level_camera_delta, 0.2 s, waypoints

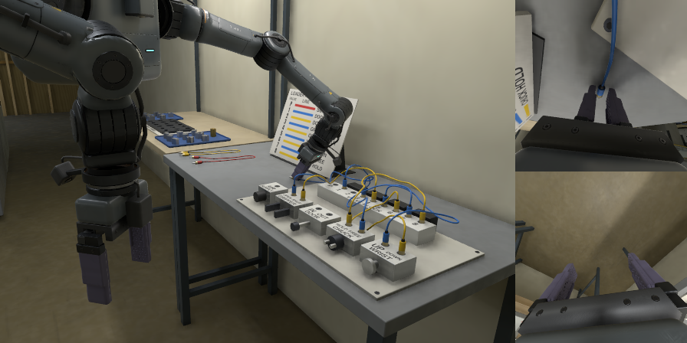R -185 298 476, 0 100 0, 23 0 97, 94. L 151 432 1342, -41 87 29, -58 0 -82, 22. Base. Camera 456, 0 30 95, 100 -1 0

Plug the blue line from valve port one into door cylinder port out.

R500500500 L500507500500500500500 B500500500
